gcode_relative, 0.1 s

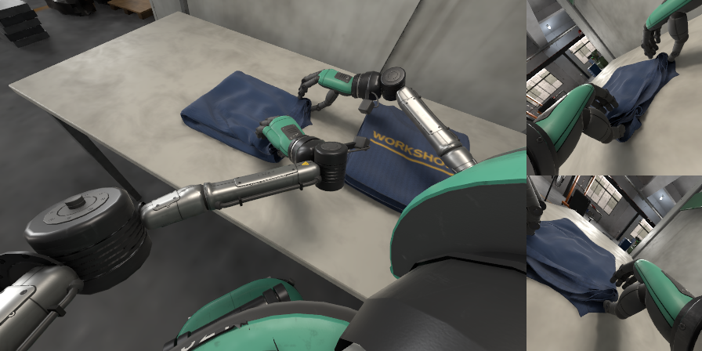R 560 -409 49, 40 26 -88, 74 48 47, 38, tips 15 20 124, 21 73 125, 4 73 125, -13 74 122, -28 76 109. L 444 -243 47, 42 1 -91, -91 -1 -42, 38, tips 15 -20 124, 21 -73 125, 4 -73 125, -12 -74 122, -27 -75 110. Base. Head -25 48. Camera 142 -33 443, 47 -28 -83, -42 -91 7

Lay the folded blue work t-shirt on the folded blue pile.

T1 G91 G1 X-4.2 Y-2.9 Z0.9 A0.0 B0.0 C0.0 S37.9
T2 G91 G1 X-3.8 Y-2.9 Z0.7
